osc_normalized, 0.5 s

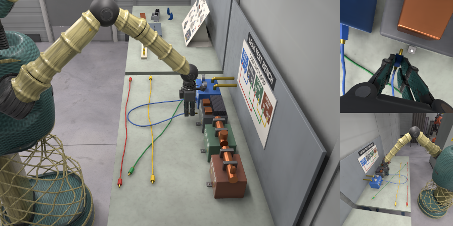R 848 -216 908, 5 -1 -100, -26 -97 0, 17. Base. Camera 336 -1465 1938, 25 75 -61, 95 -30 1

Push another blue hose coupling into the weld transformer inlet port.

[0.074, -0.023, -0.006, 0.000, 0.000, 0.000, 1.00, 0.000, 0.000, 0.000]
